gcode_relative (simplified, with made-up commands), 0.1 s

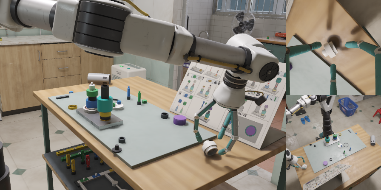R 479 -636 854, 10 24 -97, -99 -9 -12, 66, tips 0 -39 200, 34 20 200, -34 20 199. Base. Camera -204 -1025 1240, 66 68 -31, 72 -69 3

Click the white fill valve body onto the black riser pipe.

G91 G1 X0.5 Y1.2 Z-5.0 A0.0 B0.0 C0.0 S57.7
